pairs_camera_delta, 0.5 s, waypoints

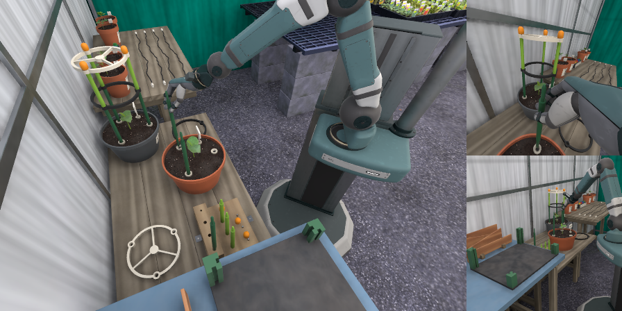R -221 -169 807, -46 82 35, -67 -58 46, 6, tips 15 36 124, 24 56 125, 6 59 125. Base. Camera 813, 1 -67 -74

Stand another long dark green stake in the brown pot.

position x=+0 y=+23 z=+26 rotation rx=+0.4 ry=-0.1 rz=-0.1 grip=-6 thumb thumb_x=+0 thumb_y=+12 thumb_z=-4 index index_x=-2 index_y=-6 index_z=-2 middle middle_x=+0 middle_y=-6 middle_z=-3 | base forward=+0 left=+0 turn_left=+0.0
